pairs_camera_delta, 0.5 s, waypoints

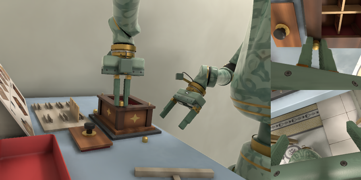R 131 106 728, -65 75 -14, -41 -19 89, 110. L -39 32 564, -5 100 3, 96 4 27, 13. Base. Camera 231, 9 -98 -18

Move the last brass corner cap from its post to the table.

R: position x=+0 y=+0 z=+0 | L: position x=+3 y=-13 z=-5 rotation rx=+3.9 ry=+0.1 rz=+1.2 grip=-13 | base forward=+0 left=+0 turn_left=+0.0
